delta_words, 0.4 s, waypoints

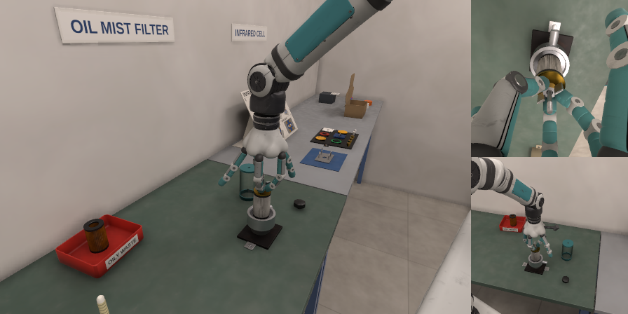R 70 331 585, 0 100 0, 26 0 -97, 13, tips 0 -14 146, 93 -30 143, 8 13 146, -8 12 147, -97 -31 142. Base. Camera 483, 0 40 91, 100 -1 0

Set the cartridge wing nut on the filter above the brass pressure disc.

R right 0 cw 1 open 3t500499500i500500500m501501500r499502500l499500499 B500500500
